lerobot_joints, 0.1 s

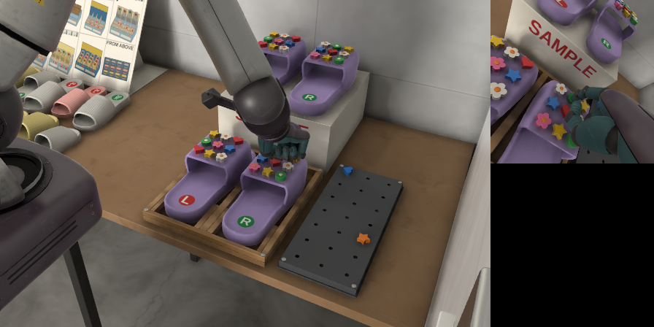R joints 23 45 -18 114 -73 -33 47, 460 -215 85, -3 1 -100, 100 0 -3, 0, tips 33 78 94, 29 113 120, 6 40 64, -10 38 58, -22 38 54. Torso joints 747. Base. Camera -232 -516 656, 71 37 -59, 46 -89 0
{"j1.pos": 22.7, "j2.pos": 44.9, "j3.pos": -18.4, "j4.pos": 114.5, "j5.pos": -72.9, "j6.pos": -32.8, "j7.pos": 46.6, "grip.pos": 0, "thumb_x.pos": 32.5, "thumb_y.pos": 77.9, "thumb_z.pos": 94.1, "index_x.pos": 29.3, "index_y.pos": 112.9, "index_z.pos": 119.8, "middle_x.pos": 5.6, "middle_y.pos": 39.9, "middle_z.pos": 64.0, "ring_x.pos": -9.7, "ring_y.pos": 37.6, "ring_z.pos": 58.3, "little_x.pos": -22.1, "little_y.pos": 37.5, "little_z.pos": 54.5, "t1.pos": 747.2, "forward.pos": 0.0, "left.pos": 0.0, "turn_left.pos": 0.0}

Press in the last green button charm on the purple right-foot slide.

{"j1.pos": 21.9, "j2.pos": 42.9, "j3.pos": -18.3, "j4.pos": 113.9, "j5.pos": -78.2, "j6.pos": -30.4, "j7.pos": 52.5, "grip.pos": 0, "thumb_x.pos": 32.5, "thumb_y.pos": 77.8, "thumb_z.pos": 94.0, "index_x.pos": 28.2, "index_y.pos": 104.9, "index_z.pos": 122.8, "middle_x.pos": 5.7, "middle_y.pos": 39.5, "middle_z.pos": 64.0, "ring_x.pos": -9.7, "ring_y.pos": 37.6, "ring_z.pos": 58.2, "little_x.pos": -21.8, "little_y.pos": 37.7, "little_z.pos": 54.9, "t1.pos": 747.2, "forward.pos": 0.1, "left.pos": 0.2, "turn_left.pos": 0.0}
